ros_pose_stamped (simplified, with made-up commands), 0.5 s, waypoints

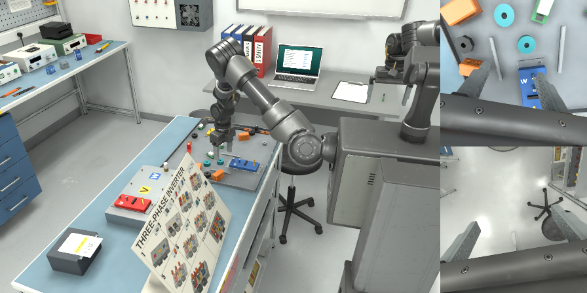R 456 -3 348, 0 0 -100, 0 100 0, 110. L 367 597 81, 0 1 -100, 89 -46 0, 70. Base. Camera -814 268 928, 80 23 -55, 26 -97 -3
right_pose: {position: {x: 0.4562, y: -0.0028, z: 0.3479}, orientation: {x: 0.000, y: -1.000, z: 0.001, w: 0.000}}
right_gripper: {position: 0.1100}
left_pose: {position: {x: 0.3673, y: 0.5967, z: 0.0815}, orientation: {x: -0.853, y: -0.522, z: -0.003, w: 0.005}}
left_gripper: {position: 0.0697}
base: {forward: 0.0000, left: 0.0000, turn_left: 0.000}

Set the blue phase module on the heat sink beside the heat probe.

right_pose: {position: {x: 0.4567, y: -0.0033, z: 0.3476}, orientation: {x: 0.000, y: -1.000, z: 0.000, w: 0.000}}
left_pose: {position: {x: 0.3913, y: 0.5100, z: 0.0602}, orientation: {x: -0.748, y: -0.664, z: 0.001, w: 0.003}}
base: {forward: -0.0002, left: 0.0000, turn_left: 0.000}
